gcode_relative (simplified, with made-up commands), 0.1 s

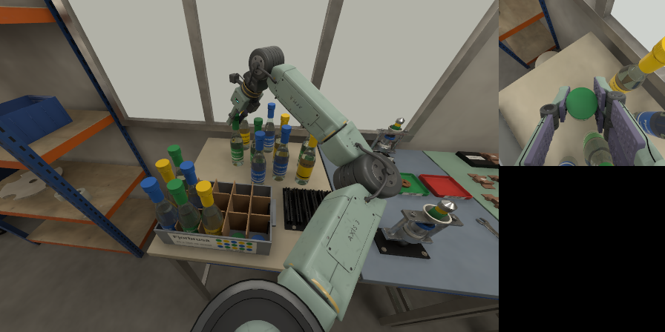R 817 128 219, 36 45 -82, 79 -62 0, 30. Base. Head 6 42. Camera 239 9 509, 74 8 -67, 11 -99 0

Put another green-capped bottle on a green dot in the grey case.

G91 G1 X0.0 Y0.0 Z5.0 A0.0 B0.0 C0.0 S1.3
